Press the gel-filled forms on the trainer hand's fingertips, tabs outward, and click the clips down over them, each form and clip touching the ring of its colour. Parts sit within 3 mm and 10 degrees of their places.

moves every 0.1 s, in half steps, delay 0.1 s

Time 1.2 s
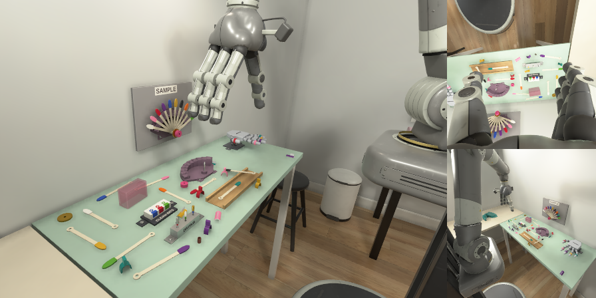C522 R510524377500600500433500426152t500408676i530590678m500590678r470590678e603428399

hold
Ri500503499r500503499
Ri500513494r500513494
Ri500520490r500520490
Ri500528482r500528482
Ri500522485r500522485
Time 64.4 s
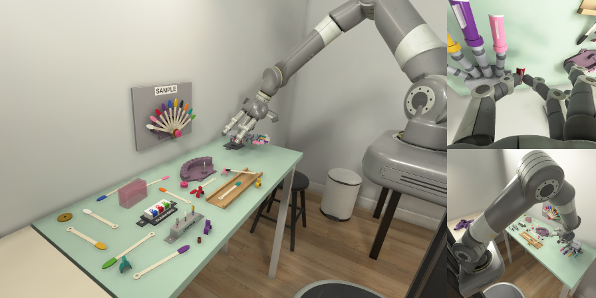C522 R526583502458591502452480415004t500485675i530595676m500513678r470608670e620454465

R497450492i500516490r500511491
R491440480499502499500i500515489
R478458451499504496500i500513490r500509492
R465484419498504493500r500509492
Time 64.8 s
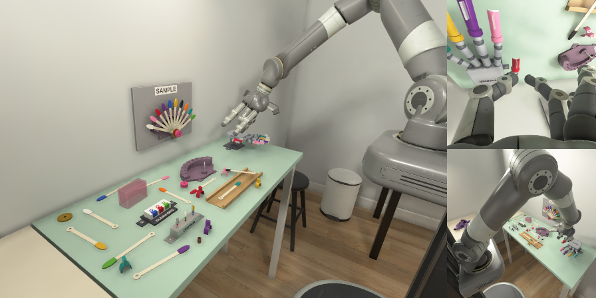C522 R526573500458591502451480415012t500481676i530615665m500516678r470617664e621448460

R453498396498504493500i500505496
R450500385498506493500r500505496
R450500379497506492500r500504496
R448498378497506492500r500502498
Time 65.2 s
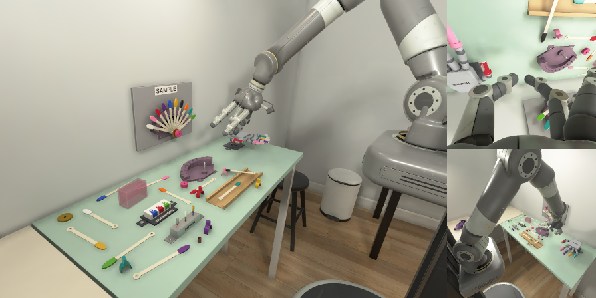C522 R516571479463593503447481418012t500481676i530625657m500516678r470623659e610441448

R448498381497506492500
R448500381496506493500
R448500381496506493500
R448500381497506492500
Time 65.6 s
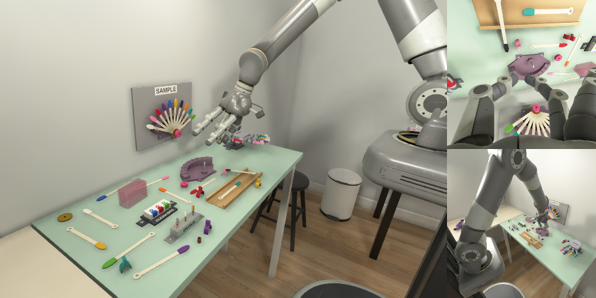C522 R505571451469595502442482421012t500481676i530625657m500516678r470625657e597438433

R447498379497506492500
R447498379496506493500
R448500381494506492500
R448500381496506493500
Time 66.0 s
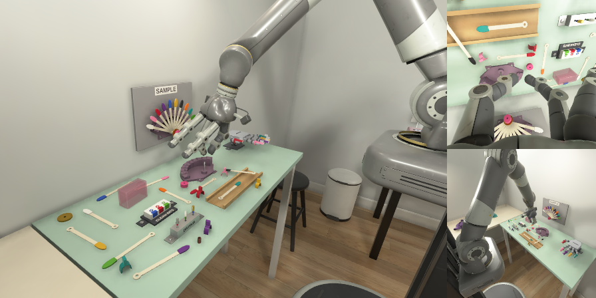C522 R493571425475597501437484424012t500481676i530625657m500516678r470625657e586440421

R448500381496506493500
R450498379496504493500
R450500379496504493500
R448500381496506493500
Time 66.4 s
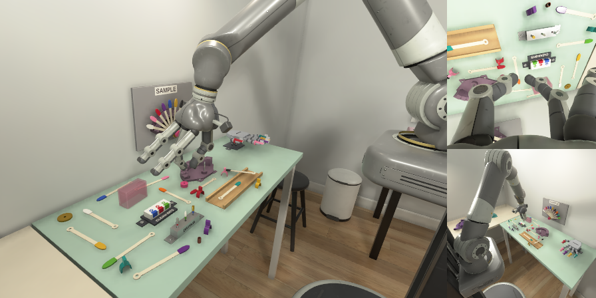C522 R482570397481598498432486428012t500481676i530625657m500516678r470625657e575445410

R448500381494506494500
R448500381494506494500
R447506382494506494500
R448516384494504494500
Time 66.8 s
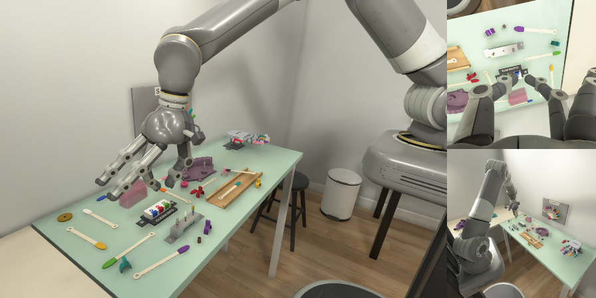C522 R470571371487599496428487432012t500481676i530625657m500517678r470625657e563455398

R454538395496504496500
R462552413497504497500
R475546442497502497500
R487528473
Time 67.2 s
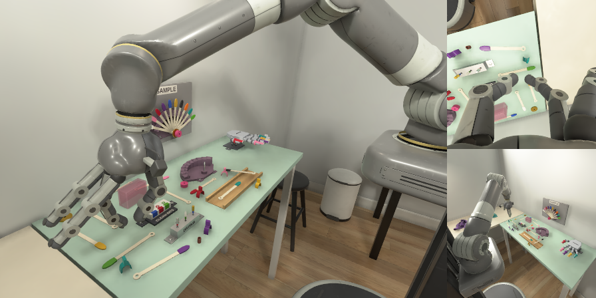C522 R460578347491599494425489435012t500481676i530625657m500517678r470625657e551472385

R496512493
hold
R500500500499500501500
hold
